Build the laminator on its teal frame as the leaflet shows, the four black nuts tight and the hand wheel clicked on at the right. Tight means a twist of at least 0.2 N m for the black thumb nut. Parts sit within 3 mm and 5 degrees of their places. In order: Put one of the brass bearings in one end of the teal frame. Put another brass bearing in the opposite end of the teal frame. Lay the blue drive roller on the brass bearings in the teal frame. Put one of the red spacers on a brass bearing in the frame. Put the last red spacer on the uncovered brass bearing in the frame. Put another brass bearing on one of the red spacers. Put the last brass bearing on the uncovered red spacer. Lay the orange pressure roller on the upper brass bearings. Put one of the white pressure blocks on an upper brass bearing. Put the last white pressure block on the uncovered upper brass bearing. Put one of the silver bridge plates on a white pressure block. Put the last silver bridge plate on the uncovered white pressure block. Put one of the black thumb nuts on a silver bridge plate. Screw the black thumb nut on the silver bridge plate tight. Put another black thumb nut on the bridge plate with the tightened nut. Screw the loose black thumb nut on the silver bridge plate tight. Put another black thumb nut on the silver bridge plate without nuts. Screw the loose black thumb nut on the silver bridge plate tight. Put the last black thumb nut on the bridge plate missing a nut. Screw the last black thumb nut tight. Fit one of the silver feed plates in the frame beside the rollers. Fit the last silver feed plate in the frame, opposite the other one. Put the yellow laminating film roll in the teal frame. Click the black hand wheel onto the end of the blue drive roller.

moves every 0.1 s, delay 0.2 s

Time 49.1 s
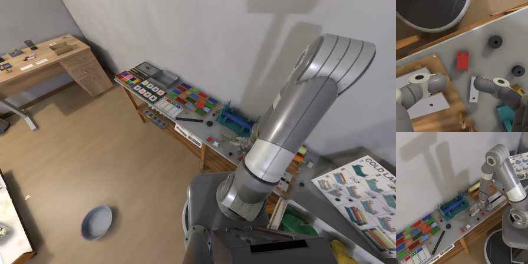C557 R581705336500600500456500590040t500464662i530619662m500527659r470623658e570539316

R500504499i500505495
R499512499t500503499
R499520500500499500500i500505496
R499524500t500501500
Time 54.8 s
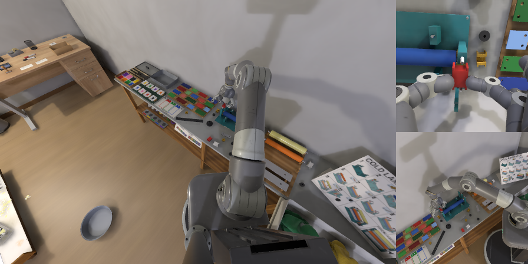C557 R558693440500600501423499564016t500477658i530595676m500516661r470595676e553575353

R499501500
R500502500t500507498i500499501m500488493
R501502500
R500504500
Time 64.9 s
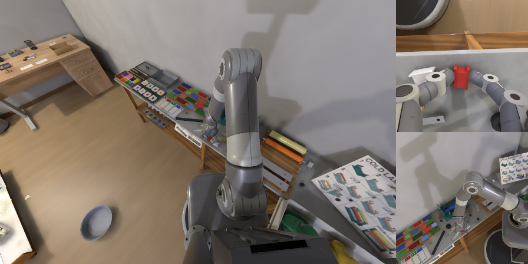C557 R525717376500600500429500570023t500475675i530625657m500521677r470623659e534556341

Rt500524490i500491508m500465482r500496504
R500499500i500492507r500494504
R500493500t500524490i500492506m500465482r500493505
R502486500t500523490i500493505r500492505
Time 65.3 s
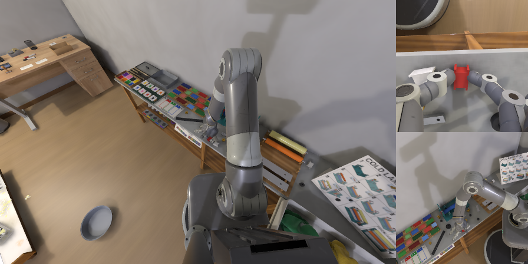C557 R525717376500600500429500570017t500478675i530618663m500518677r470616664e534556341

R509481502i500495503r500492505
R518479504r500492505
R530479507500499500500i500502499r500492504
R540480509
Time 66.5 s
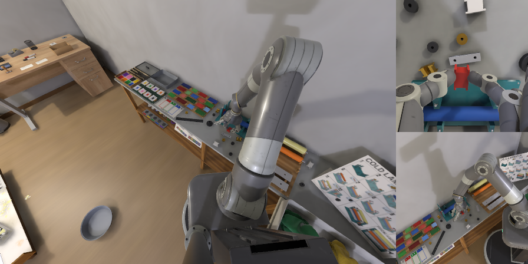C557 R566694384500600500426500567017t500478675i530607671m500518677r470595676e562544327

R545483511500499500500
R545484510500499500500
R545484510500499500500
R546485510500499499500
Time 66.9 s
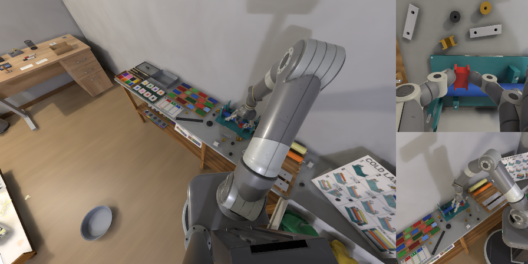C557 R586687389500600500424500566017t500478675i530607671m500518677r470595676e571545324

R545491510500499499500
R541498509500499500500
R526511506500499500500
R511520503
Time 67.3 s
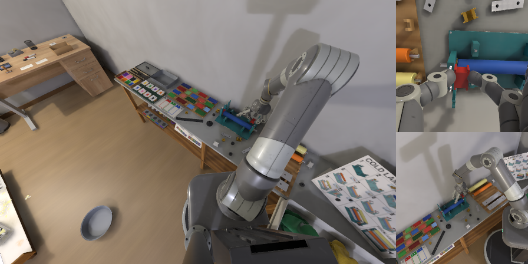C557 R606682393500600500423500564017t500478675i530607671m500518677r470595676e579549324

R502520501
R500514500
R500507499
hold
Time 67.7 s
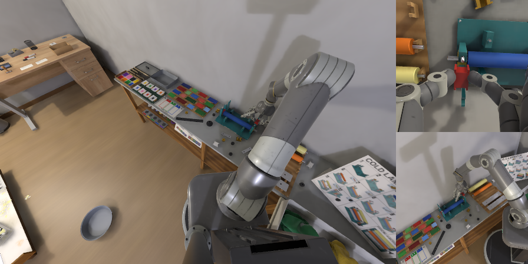C557 R611689394500600500423500564017t500478675i530607671m500518677r470595676e582554327

hold
hold
R499501500503500499500
R498502500504499498500
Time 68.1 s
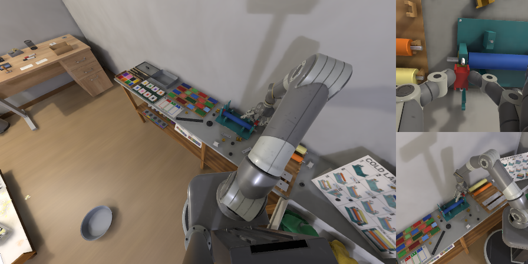C557 R611690394500600500423500564017t500478675i530607671m500518677r470595676e582554327

R499504499503499499500
R500505500
R501507500
R500508500
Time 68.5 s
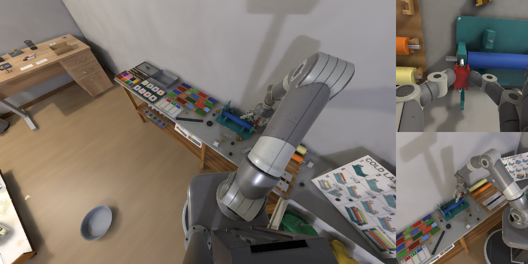C557 R611692394502600504422499563017t500478675i530607671m500518677r470595676e583554326

R499509500
R500510500
R500513500
R500516500
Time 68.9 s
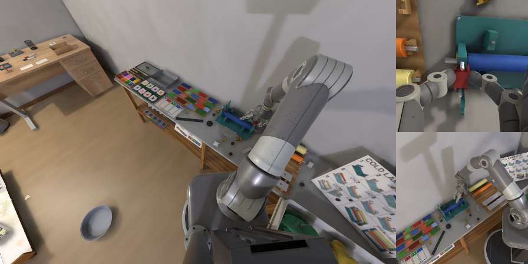C557 R611695394501600504422499563017t500478675i530607671m500518677r470595676e583556328

R500517500
R500514500
R500509500
R500505500
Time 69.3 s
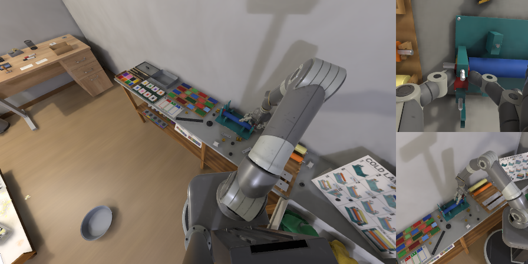C557 R611702394501600504422499563017t500478675i530607671m500518677r470595676e585560330

hold
R500501500
hold
hold
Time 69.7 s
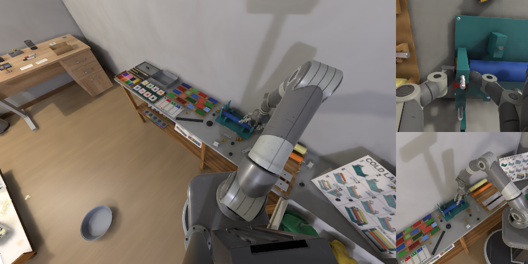C557 R611705394501600504422498563017t500478675i530607671m500518677r470595676e585561331

Rt500518493i500501500m500473488
R500501500t500506498m500490497
Rt500499500m500501500
Rt500498500i500500501m500502500
Rt500497500i500498501m500502500
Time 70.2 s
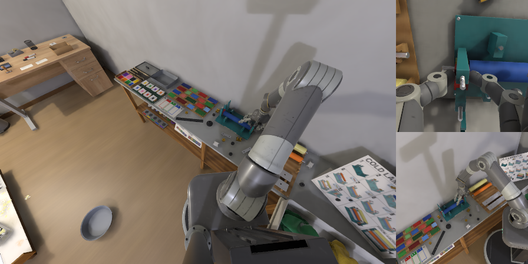C557 R611705394501600504422498563020t500477675i530607671m500520678r470595676e585561331

Rt500496500i500499501m500503500
Rt500494500i500511493m500506500r500514493
Rt500496501i500511493r500520489
R500499500i500514489m500503500r500519488
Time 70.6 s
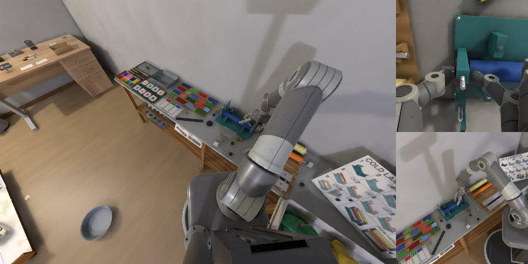C557 R611705394501600504422498563028t500473675i530606672m500524678r470599674e585561331

R500493500i500508494r500514489
R500486500i500509493r500510492
R500477500i500507494r500507494
R499469500500501500500i500505496r500504497
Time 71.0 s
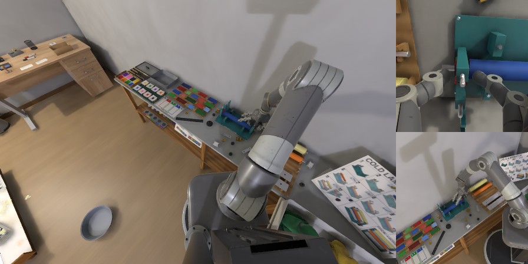C557 R611702394502600504422498563033t500470676i530620661m500527678r470620660e585559330

R498461499500508500500i500504496
R496459497499517501500i500503497r500501499
R493471495499528502500
R491486494500537502500
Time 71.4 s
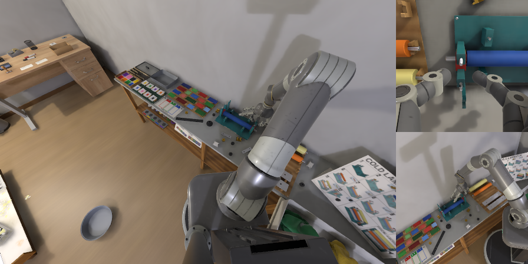C557 R610686393502600504431498573033t500470676i530624657m500527678r470624657e579550324

R490498494499541502500
R490502494499541502500
R490503494500541501500
R491504493500541501500
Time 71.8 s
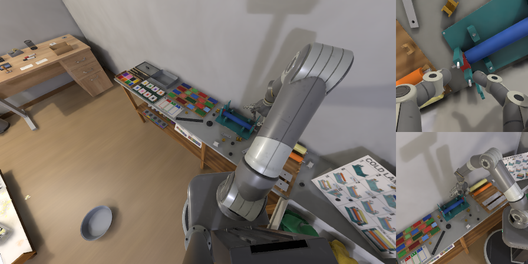C557 R606683391501600503485497599033t500470676i530625657m500527678r470624657e571546325

R490504494500541501500
R490504494500541502500
R490503494500541502500
R491503493499541501500
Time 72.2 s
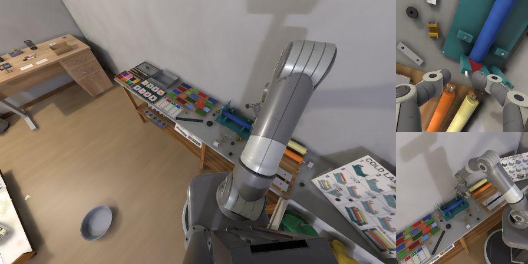C557 R602684388501600503548497588033t500470676i530625657m500527678r470624657e564545327

R490504493499541501500
R490504494500541501500
R491504494500541501500
R490503494500541501500
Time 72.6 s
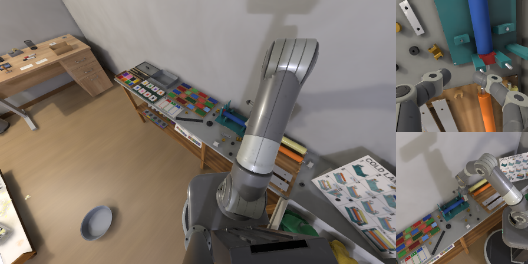C557 R597686385501600502591499542033t500470676i530625657m500527678r470624657e556545329

R490504493499541501500
R490504493499541501500e476504508
R490503494500541500500e476504507
R490503494500541500500
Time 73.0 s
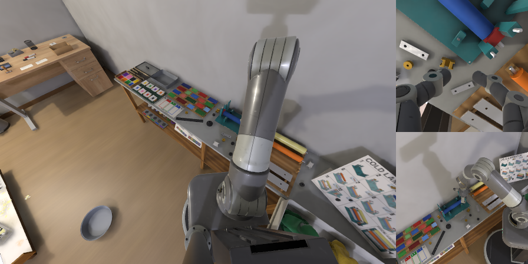C557 R593688382500600501598500478033t500470676i530625657m500527678r470624657e547546333

R491504494499541500500
R491504494499541501500
R490504494500541501500
R490504493500541500500
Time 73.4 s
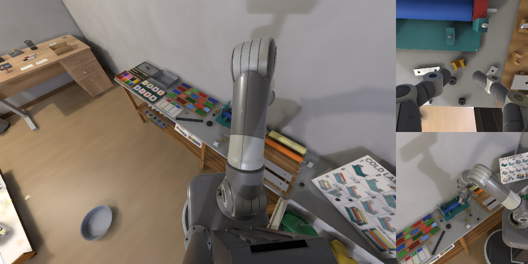C557 R589689380500600501565501424033t500470676i530625657m500527678r470624657e537548335

R490507493499540500500
R491511495499538500500
R494520496499528500500
R496526497500517500500
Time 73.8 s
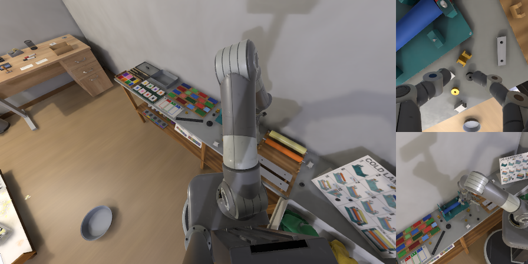C557 R584693377500600500508500400033t500470676i530625657m500527678r470624657e528553338

R498525499500508500500
R500519500
R500509500
hold
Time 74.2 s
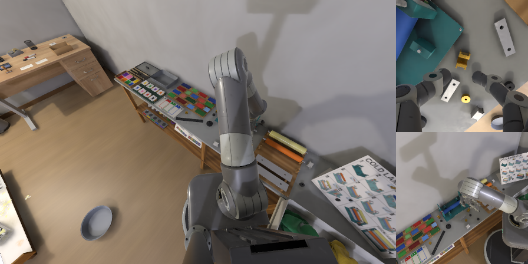C557 R583703376500600500492500400033t500470676i530625657m500527678r470624657e527560344

R500500499
hold
hold
hold
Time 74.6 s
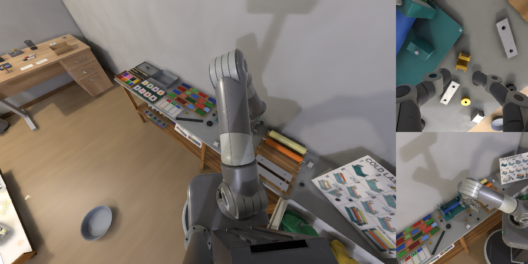C557 R583704376500600500492500400033t500470676i530625657m500527678r470624657e527560344

R500508499
R500517499
R501522500
R500523499
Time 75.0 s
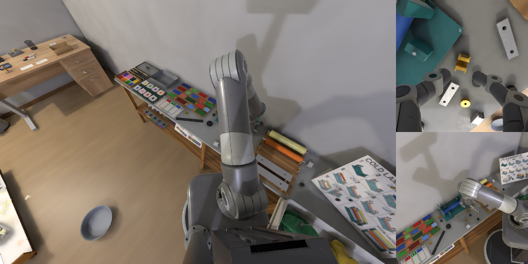C557 R583707376500600500492500400033t500470676i530625657m500527678r470624657e528562346

R500521499
R500517500
R500511500
R500507499
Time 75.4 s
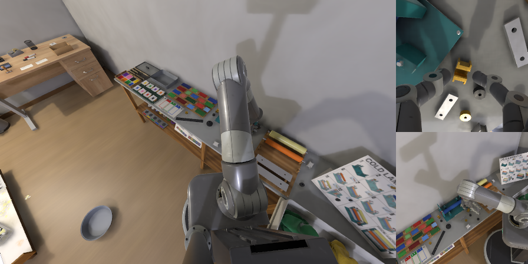C557 R583717376500600500492500400033t500470676i530625657m500527678r470624657e531568350

R500503500
hold
hold
hold
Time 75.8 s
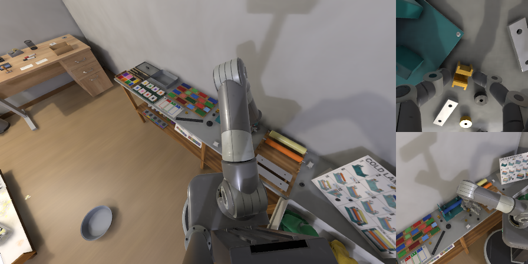C557 R583719376500600500492500400033t500470676i530625657m500527678r470624657e531569351

Rt500508500m500492500
Rt500503499i500499501m500496499
Rt500511497i500495504m500484495r500496504
Rt500505500i500500501m500496500r500501500
Rt500501500m500500501
Rt500509497i500498502m500488496r500498502
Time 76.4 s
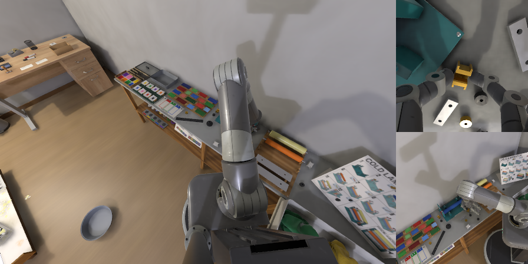C557 R583719376500600500492500400018t500477675i530622659m500518676r470623658e531569351

Rt500518492i500493506m500473487r500494505
Rt500522490m500468483r500491507
R500496500t500520491i500492506m500470484r500492507
R500490500t500522491i500492506m500468484r500492506
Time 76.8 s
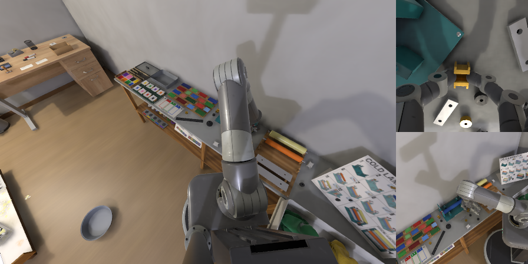C557 R583719376500600500492500400014t500479674i530619662m500516676r470620662e531569351

R501482500i500492505r500492505
R502474501500498500500i500492505r500492505
R507468505500491500500i500492505m500467483r500492505
R515465511500481500500t500520492i500492505m500468484r500492505
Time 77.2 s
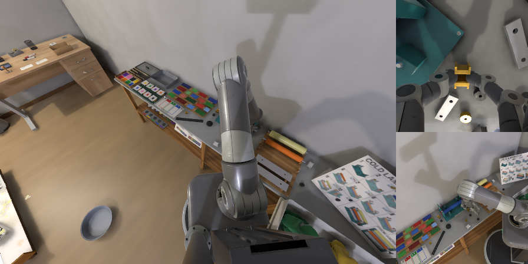C557 R584713376500600500493500400013t500481674i530609669m500517676r470609669e530564347

R523464516500474500500t500519492i500492504m500469484
R527466518500470500500
R528467519500467500500t500518492i500496502m500470485
R527468520500467500500i500496502m500471486
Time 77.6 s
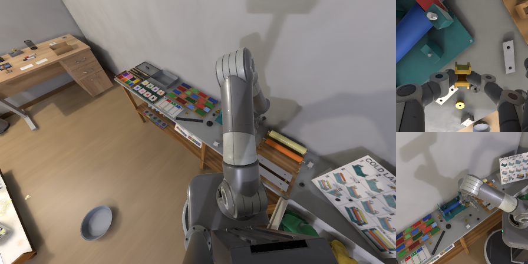C557 R591697381500600501524501403013t500481674i530599674m500517676r470601674e535556342

R528468520500467500500t500517493
R529469520500466500500m500472486
R527480518500469500500
R522501515500474500500
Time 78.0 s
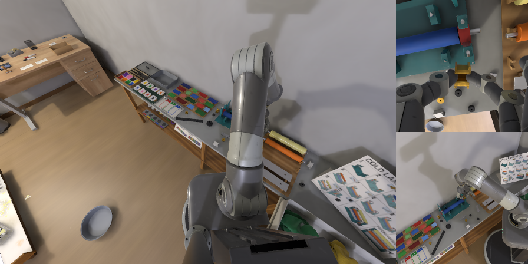C557 R604683390500600500569500428013t500481674i530595676m500517676r470600675e546553339

R514518510500483500500
R506525504500493500500
R501523500
R499516500
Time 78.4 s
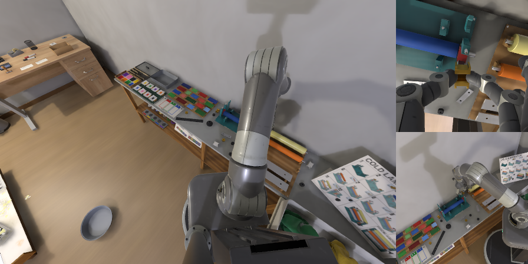C557 R612685395500600499589500455013t500481674i530595677m500517676r470600675e554558342

R499509500
hold
hold
hold
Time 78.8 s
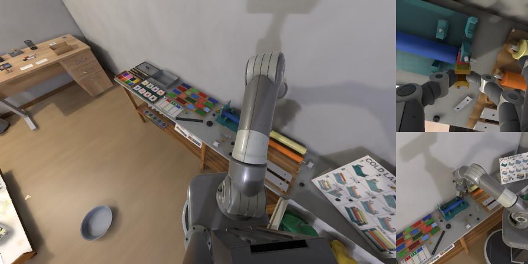C557 R612691395500600499589500455013t500481674i530595677m500517676r470600675e555560344

R500500500500501500500
R500500500500502500500
R500500500500504499500
R500499500500507499500
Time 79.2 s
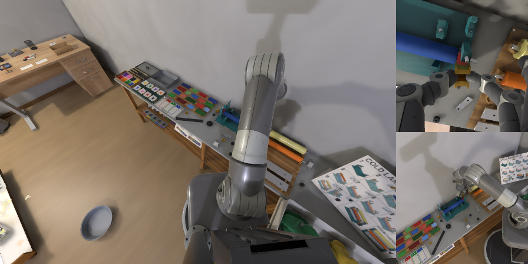C557 R612691395500600500589500454013t500481674i530595677m500517676r470600675e554561344

R500499500499509499500
R500500500499510498500
R500500500500509498500
R499499500500507499500
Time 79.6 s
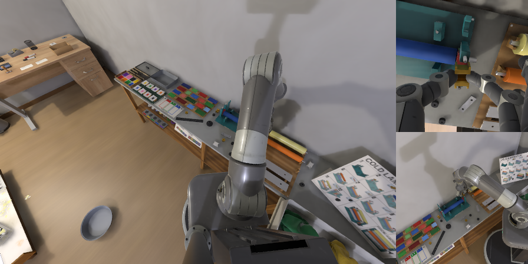C557 R612691395501600499583498444013t500481674i530595677m500517676r470600675e552562345

R500499500499504499500
R501500500499502500500
R500501500500501500500
R500502500
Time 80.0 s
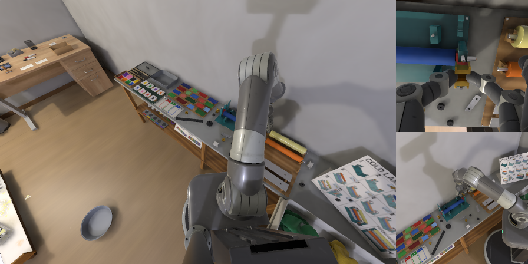C557 R612691395503600498578496437013t500481674i530595677m500517676r470600675e550562346

R499504500
R500506500
R500507500
R500507500
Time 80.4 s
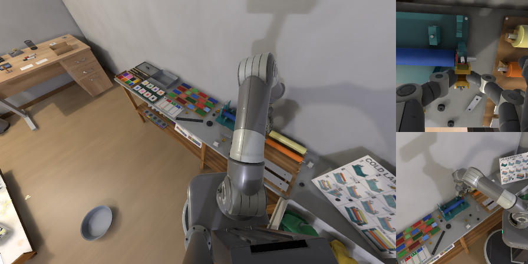C557 R612693395503600498577496437013t500481674i530595677m500517676r470600675e550563346

R500506500
R500507500
R500509500
R500512500
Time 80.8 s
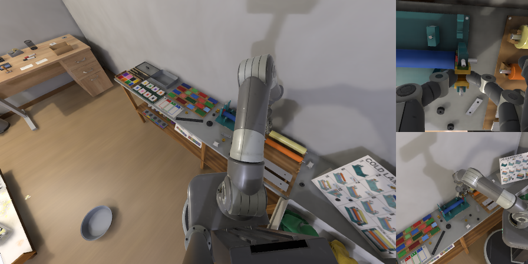C557 R612696395503600498577496437013t500481674i530595677m500517676r470600675e551565347

R500511500
R500509500
R500506500
R500504500
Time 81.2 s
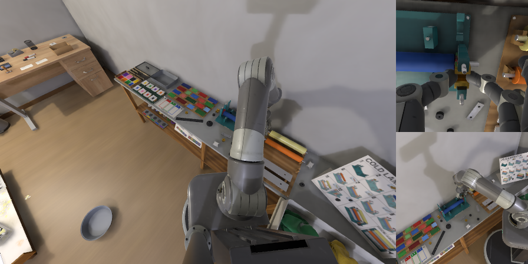C557 R612701395503600498577496437013t500481674i530595677m500517676r470600675e552568349

R500502500
hold
hold
R500500500t500512495m500479491
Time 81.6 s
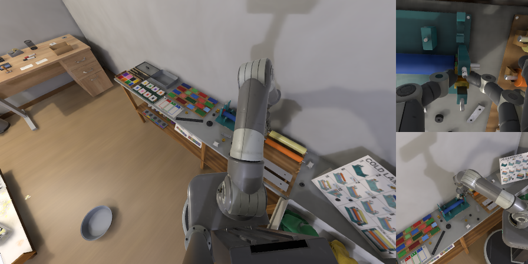C557 R612703395503600498577496437013t500481674i530595677m500517676r470600675e552569349

R500501500t500504499m500492498
Rt500499500m500501500
Rt500498500m500502500
Rt500497500m500503500
Rt500496500m500503500
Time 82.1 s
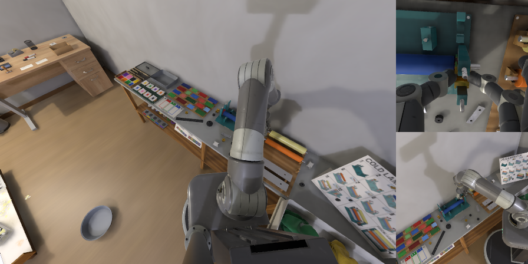C557 R612703395503600498577496437017t500478675i530595677m500519677r470600675e552569350

Rt500493500i500515492m500507500r500512493
Ri500520488m500507501r500518488
Rt500495501i500520487r500516489
R500499500t500495501i500515489m500505501r500509493
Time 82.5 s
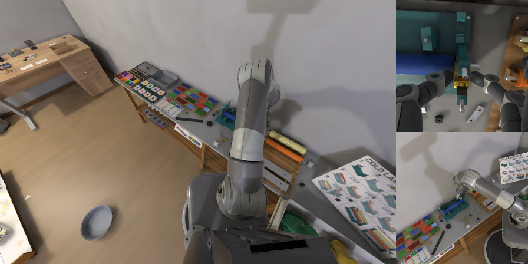C557 R612703395503600498577496437029t500473675i530607670m500525677r470611668e552569350

R500493500t500495501i500511492m500505500r500509493
R500486500i500507494r500505496
R499477500500499500500r500505495
R497471500500496501500
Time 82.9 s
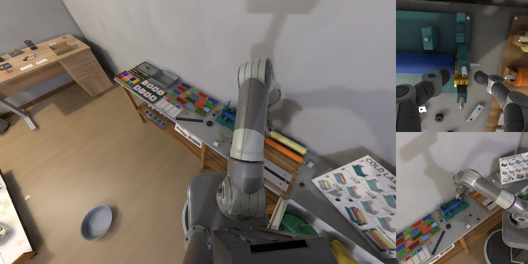C557 R612700395503600498577496437040t500468676i530623659m500531678r470621660e552567348

R489472503499483501500r500503497
R480477505499469501500r500503497
R475487506499461501500i500501500r500503497
R474495506499459501500r500503497
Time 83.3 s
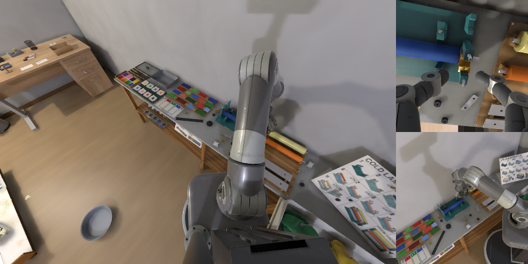C557 R607688396503600499591497459041t500467676i530624657m500532678r470620661e550558343

R474499507499459501500r500503497
R473499507499458501500r500503497
R473499506499458501500r500503497
R473499507499459501500r500503497
